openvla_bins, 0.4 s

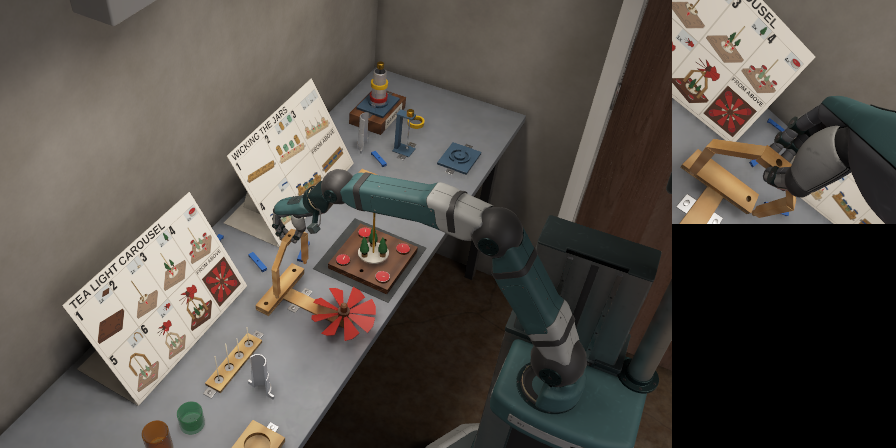R -113 27 1764, -7 70 71, -86 -40 31, 13, tips 15 31 124, 24 59 126, 6 59 125. Base. Camera 1477, 1 -72 -70

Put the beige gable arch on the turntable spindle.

160 134 111 128 128 128 0 128 128 128 128 128 128 128 128 128 128 128 128
